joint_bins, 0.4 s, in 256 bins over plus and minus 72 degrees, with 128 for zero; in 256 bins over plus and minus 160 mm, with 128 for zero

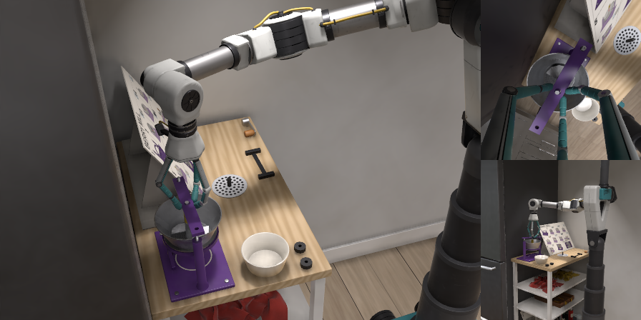R joints 72 26 -65 56 -113 93 28, 680 -161 188, 2 1 -100, -100 4 -2, 23, tips 0 -25 199, 10 11 197, -9 11 196. Torso joints 525. Base. Camera 857 849 1109, -23 -75 -62, -95 32 -4

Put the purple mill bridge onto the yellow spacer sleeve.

128 128 128 127 128 128 128 11 128 128 128 129 128 129 126 128 130 128 128 128 128
